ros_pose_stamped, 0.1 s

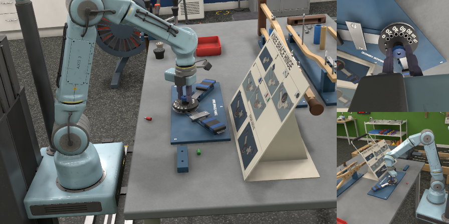R 434 117 858, -1 0 -100, -78 62 1, 24. Base. Camera 447 -1239 1527, -5 88 -47, 100 1 -9
pose: {position: {x: 0.4342, y: 0.1166, z: 0.8581}, orientation: {x: 0.436, y: -0.900, z: -0.002, w: 0.003}}
gripper: {position: 0.0241}
base: {forward: 0.0000, left: 0.0000, turn_left: 0.000}

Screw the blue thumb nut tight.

pose: {position: {x: 0.4341, y: 0.1168, z: 0.8581}, orientation: {x: 0.432, y: -0.902, z: -0.002, w: 0.004}}
gripper: {position: 0.0362}
base: {forward: 0.0000, left: 0.0002, turn_left: 0.000}
